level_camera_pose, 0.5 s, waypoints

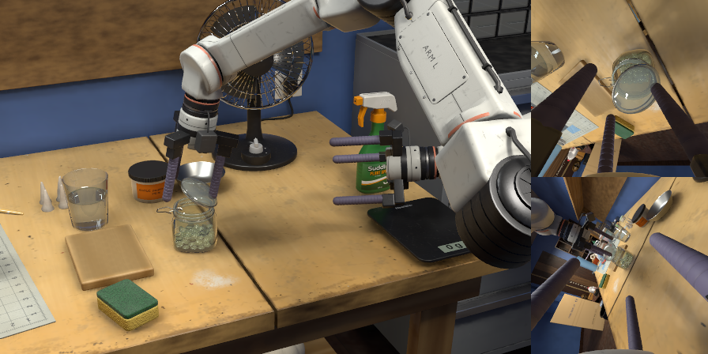R 139 611 1333, -99 10 10, 11 18 98, 116. L -152 626 1276, -21 98 1, 98 21 -2, 91. Camera 746, 0 43 90, 100 0 0
R535653583401510510511518598116 L462657569479598501598521498091

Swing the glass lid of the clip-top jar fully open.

L471653569479598500598521498088
